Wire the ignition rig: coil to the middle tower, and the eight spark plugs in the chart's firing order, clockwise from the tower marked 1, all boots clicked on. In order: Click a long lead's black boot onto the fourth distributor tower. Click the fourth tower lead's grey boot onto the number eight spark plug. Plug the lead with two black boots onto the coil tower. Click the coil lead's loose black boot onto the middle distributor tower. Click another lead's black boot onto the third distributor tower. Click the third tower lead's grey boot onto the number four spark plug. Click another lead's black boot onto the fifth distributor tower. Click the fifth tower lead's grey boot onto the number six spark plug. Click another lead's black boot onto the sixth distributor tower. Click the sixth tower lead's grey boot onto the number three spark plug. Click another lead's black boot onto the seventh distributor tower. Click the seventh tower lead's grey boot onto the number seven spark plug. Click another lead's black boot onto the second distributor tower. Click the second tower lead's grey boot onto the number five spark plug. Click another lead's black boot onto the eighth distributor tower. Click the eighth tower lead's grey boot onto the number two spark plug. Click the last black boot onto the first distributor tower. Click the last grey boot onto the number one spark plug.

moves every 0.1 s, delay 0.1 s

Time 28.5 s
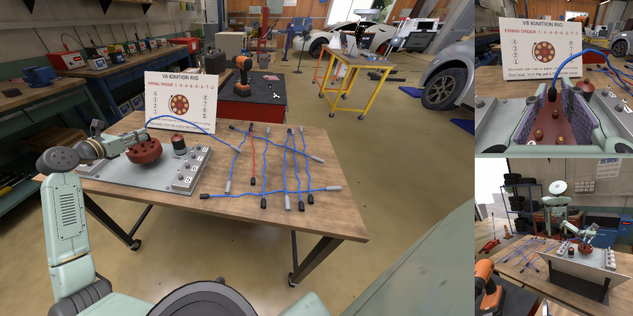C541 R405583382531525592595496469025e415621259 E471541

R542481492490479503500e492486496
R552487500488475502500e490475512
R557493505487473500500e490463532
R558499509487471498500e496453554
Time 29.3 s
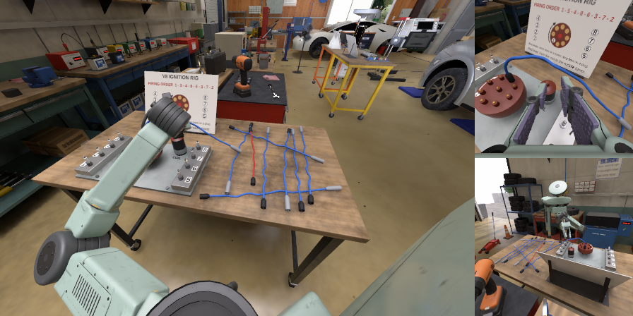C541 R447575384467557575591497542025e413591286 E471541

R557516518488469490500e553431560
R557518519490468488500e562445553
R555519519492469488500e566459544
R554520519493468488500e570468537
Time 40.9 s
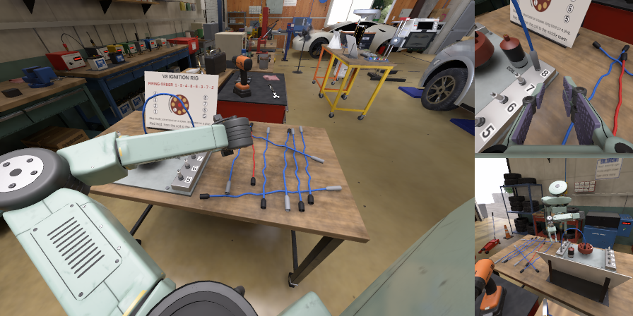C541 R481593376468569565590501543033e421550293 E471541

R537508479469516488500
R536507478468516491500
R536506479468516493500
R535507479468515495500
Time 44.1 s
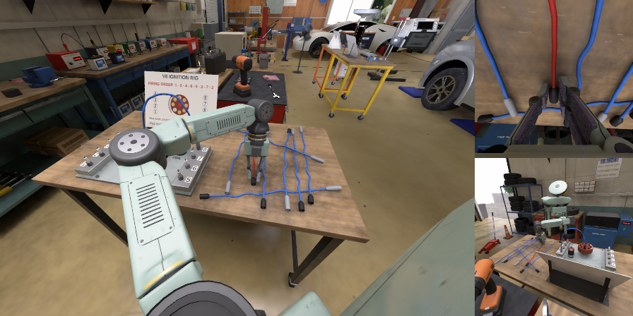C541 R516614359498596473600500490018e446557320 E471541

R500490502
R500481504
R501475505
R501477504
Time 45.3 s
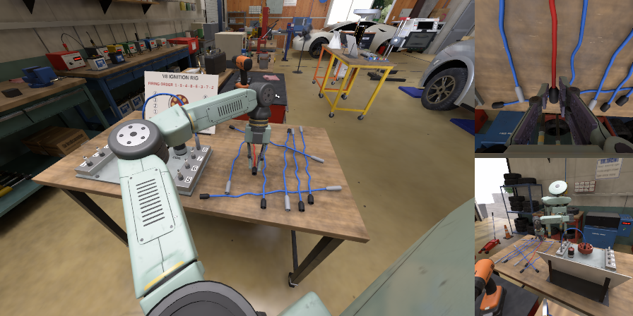C541 R517602361498596473600500490017e449552320 E471541

R499501501
hold
R500500500
hold
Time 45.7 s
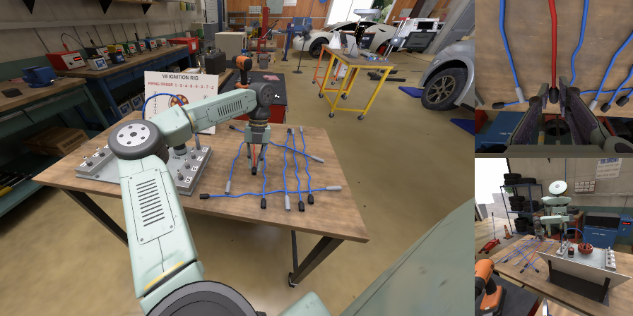C541 R516603361498596473600500490017e449552320 E471541

hold
hold
hold
R498495504504501500500
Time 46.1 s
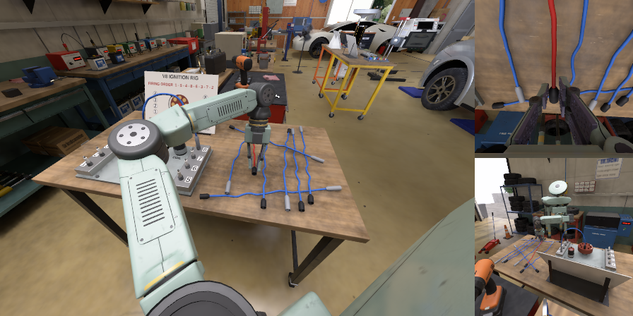C541 R517602361498596473600500490017e449552320 E471541

R495489509510502500500
R492479515518503500500
R488471520526505499500
R485464524532506498500e472481471
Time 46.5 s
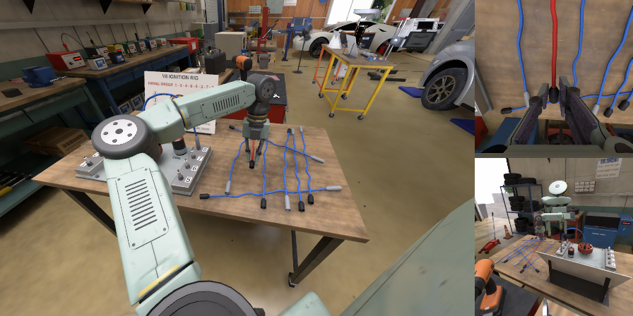C541 R514596366497600493599502487017e446547316 E471541

R482461525535507498500e466498472
R477460523536508499500e462507469
R472461521536508499500e460508462
R467463516535509500500e458513456
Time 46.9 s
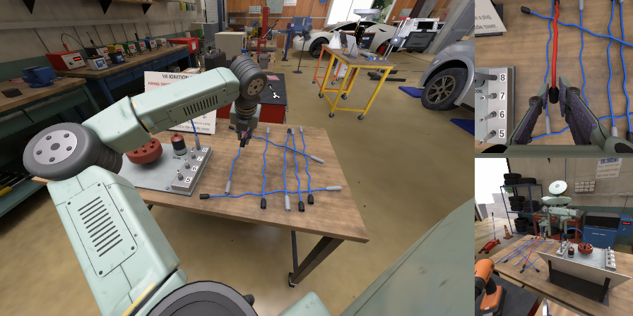C541 R505579377501589545597510479017e432544303 E471541

R462467511534511501500
R454473507534513502500
R449480504533514503500
R443487500532515504500
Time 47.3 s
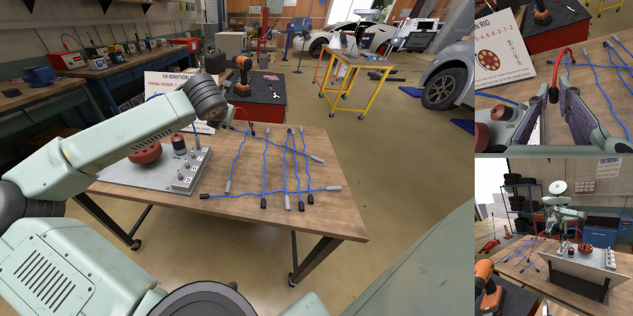C541 R487565381510556582592526471017e413554282 E471541

R440495497529514505500
R438503498524512505500
R440508501518510503500
R443510510510506498500e501522469
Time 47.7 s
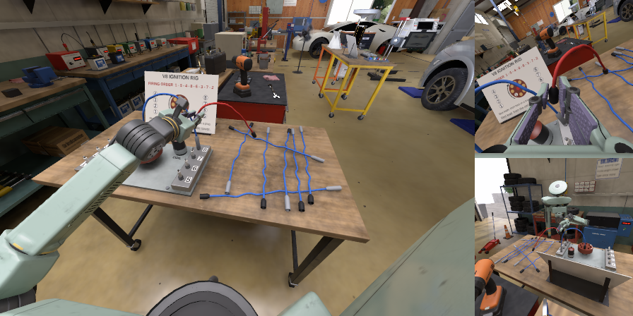C541 R461563380525521594583545468018e403584253 E471541

R445512518503501493500
R454515524496498488500
R466517526491496485500
R480518520491497487500
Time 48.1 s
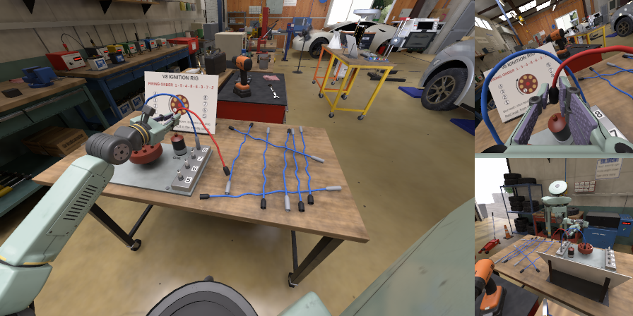C541 R438569388529516594588535467018e404592246 E471541

R490519512494498492500
R497515505497499496500
R500510501
R500506500
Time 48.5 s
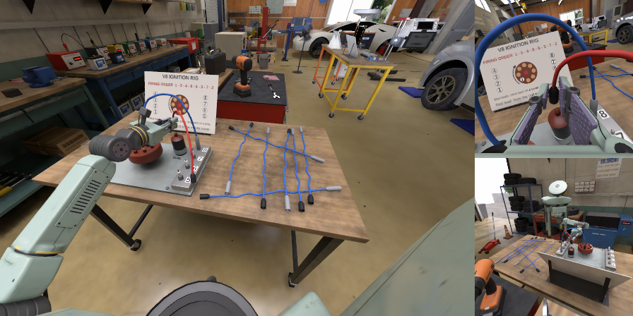C541 R434576393529520594592522467018e404594251 E471541

hold
hold
hold
hold
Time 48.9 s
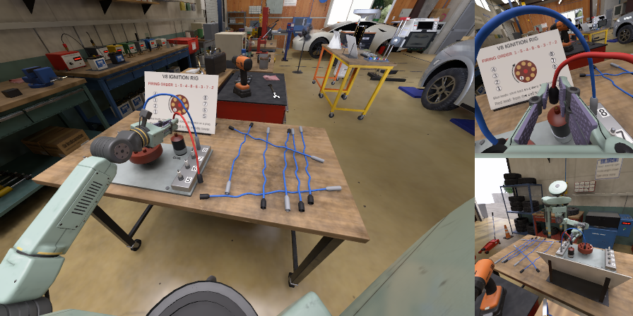C541 R434577393529520594592522467018e404595250 E471541

hold
hold
hold
hold
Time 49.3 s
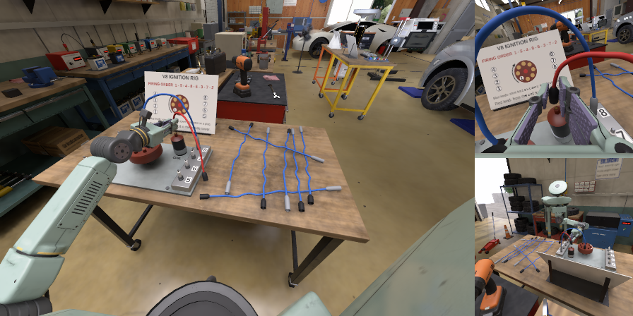C541 R434577393529520594592523467018e404595250 E471541

hold
hold
hold
hold
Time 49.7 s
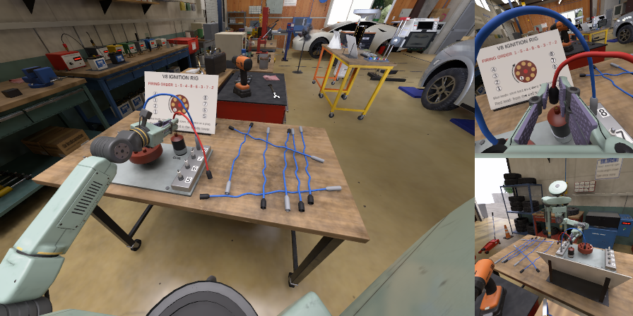C541 R434577393529520594592523467018e404595250 E471541

hold
hold
hold
hold
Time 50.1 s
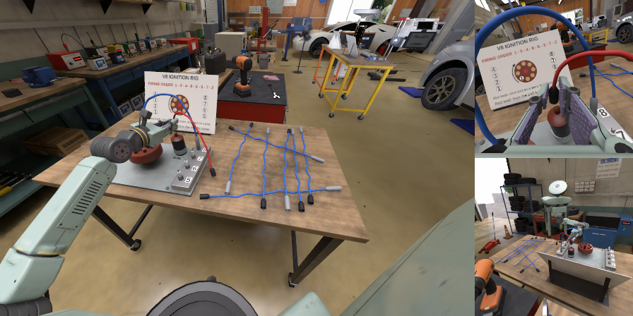C541 R434577393529520594592523467018e404595250 E471541

hold
hold
hold
hold
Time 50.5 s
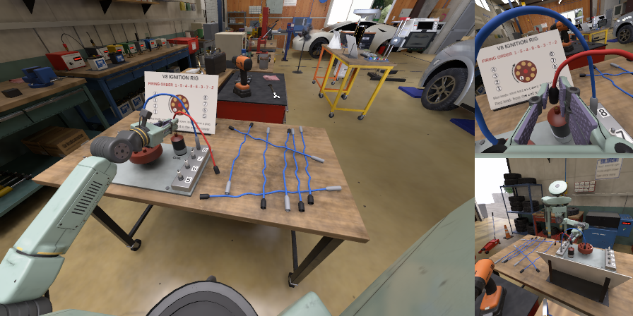C541 R434577393529520594592523467018e404595250 E471541

hold
hold
hold
hold
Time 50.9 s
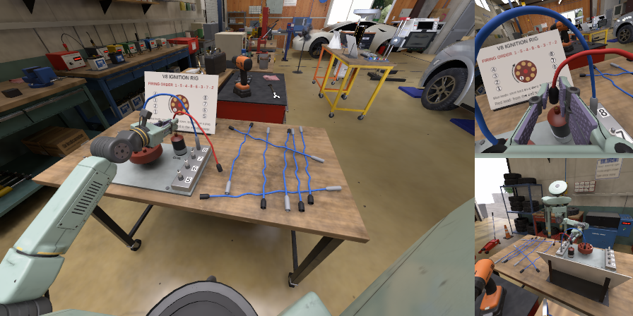C541 R434577393529520594592523467018e404595250 E471541

hold
R499502500499500496500
R497505501497500491500
R496508502496501487500
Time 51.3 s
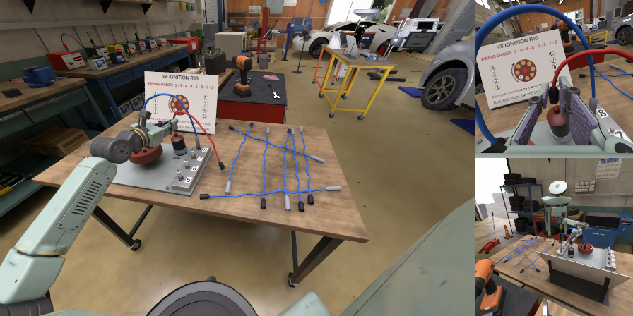C541 R434578393530520593593518467018e404595251 E471541

R496509502497501486500
R498510501498500490500
R499509501499500496500
R500508501499500499500
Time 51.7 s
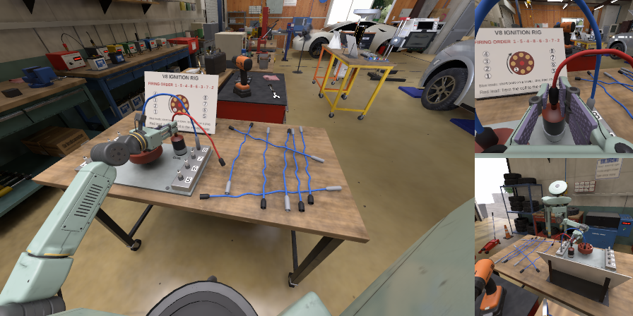C541 R433582393533518592594501466018e406601251 E471541

R500508501
R500508500499500500500
R500509500
R500510501498500501500
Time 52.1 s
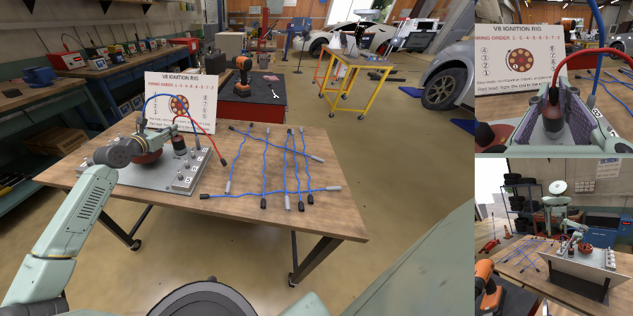C541 R433585394534519592594501466018e406603252 E471541

R500511501
R500512501
R500513501
R500512501
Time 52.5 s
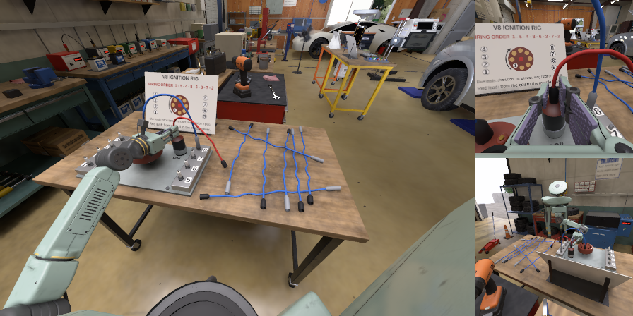C541 R433587394533518592594501466018e406604251 E471541

R500509501
R500507501
R500505501498500500500
R500502501499500500500
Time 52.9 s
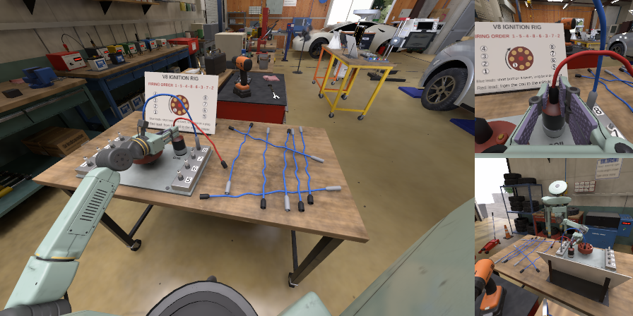C541 R433587394533518592594501466018e407604251 E471541

R500500500
R500499500
R500499500500500500500
hold
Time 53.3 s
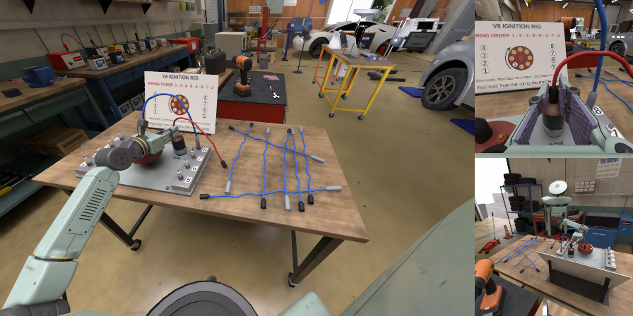C541 R433586393533519592594501466018e407604251 E471541

hold
hold
hold
hold
